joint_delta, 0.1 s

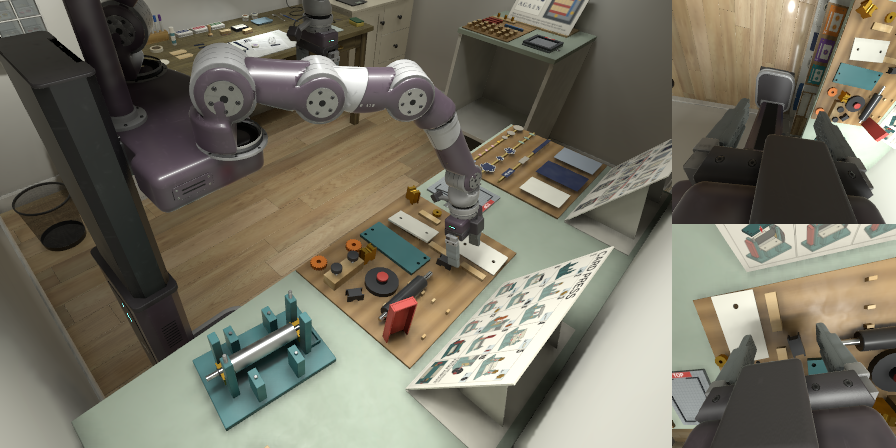R joints 34 96 -15 67 152 -22 -100, 488 -527 922, 8 -26 -96, -100 -2 -7, 87. L joints -33 29 8 97 0 46 33, 411 -42 1231, 0 0 -100, 0 -100 0, 94. Torso joints 949. Base. Camera -274 -776 1679, 53 49 -69, 71 -70 5

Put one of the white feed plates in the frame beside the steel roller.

R499504499493503497498500 L502505499495501503498500 B505500500
